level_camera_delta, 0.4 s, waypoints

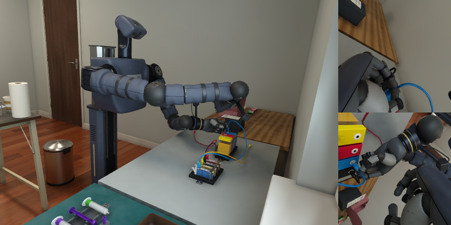R 294 229 1029, 52 23 83, -78 51 35, 6, tips 18 32 107, 18 63 108, 6 44 75, -10 40 66, -21 39 59. L 319 335 1057, 88 11 -46, -46 -9 -89, 0, tips 18 -38 107, 19 -52 109, 7 -42 72, -10 -41 62, -22 -40 56. Base. Camera 469, 1 25 97, 100 -6 0

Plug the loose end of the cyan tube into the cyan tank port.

R502501499500500500501t500500500i500500500m500500500r500500500l500500500 L500528501501500501500t504474479i506524478m500500495r500499496l501499497 B500500500
